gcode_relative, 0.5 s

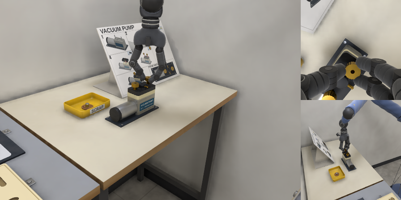R 805 -155 127, 1 0 -100, -67 -74 -1, 12, tips 0 -19 175, 15 17 177, -15 15 177. Base. Camera 71 351 444, 74 -53 -42, -56 -83 5

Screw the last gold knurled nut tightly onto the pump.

G91 G1 X0.6 Y-2.3 Z0.3 A0.2 B0.4 C-52.7 S0.0
